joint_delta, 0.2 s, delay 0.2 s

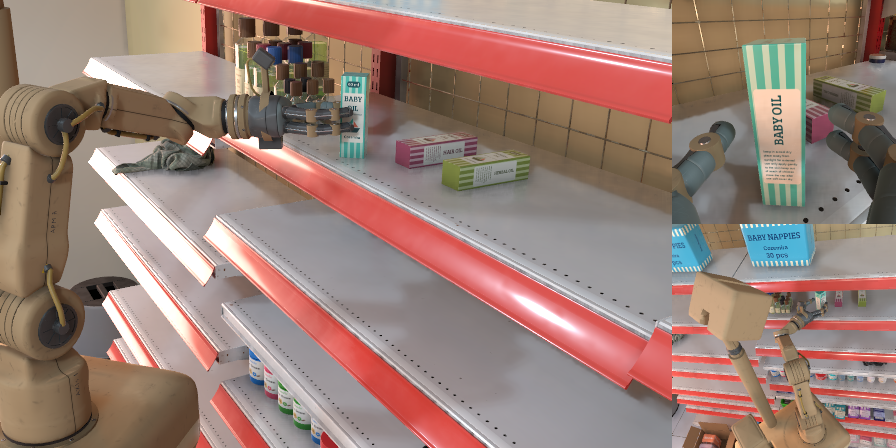R joints -72 3 105 98 -76 43, 358 283 1438, 98 18 6, 18 -98 0, 57, tips 0 -38 123, 10 33 123, -10 33 123. Torso joints 593. Camera 611 -694 1666, -24 90 -36, 96 27 2

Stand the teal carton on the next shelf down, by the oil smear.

R518510489484522496488t500506500i500492500m500492500
